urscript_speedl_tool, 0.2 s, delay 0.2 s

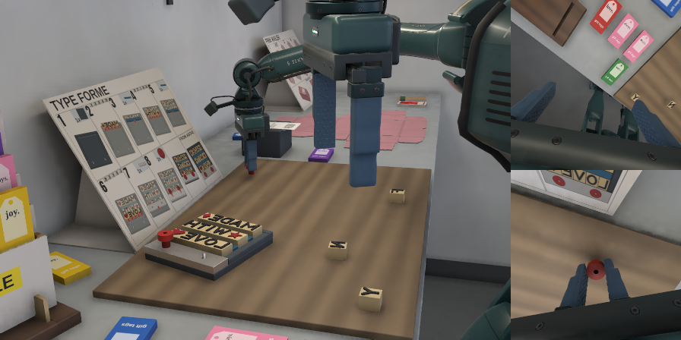R -23 384 1285, 1 100 0, -21 0 98, 25. L 73 142 503, 0 100 0, -14 0 99, 110. Base. Camera 430, -1 30 95, 100 3 0

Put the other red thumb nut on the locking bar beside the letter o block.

speedl(in_tool([0.086, -0.169, -0.072, 0.04, 0.01, -1.47]), a=5) # right
rq_move(220) # right
speedl(in_tool([0.000, 0.000, 0.000, 0.00, 0.00, 0.00]), a=5) # left
rq_move(0) # left
set_base([0.000, 0.000, 0.00])
